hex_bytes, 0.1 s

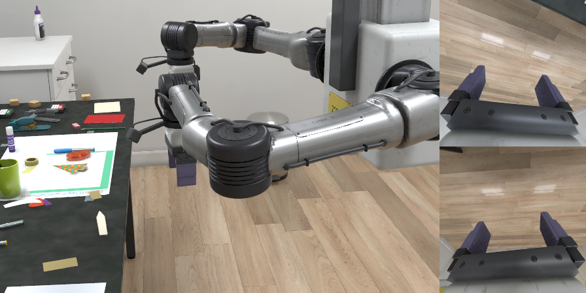R -108 457 1613, 0 100 0, -23 0 97, 94. L -88 502 1238, 0 100 0, -23 0 97, 94. Base. Camera 1485, -1 34 94, 100 2 0

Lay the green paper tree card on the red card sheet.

8008008008008008000008008008008008008000007C46BB856
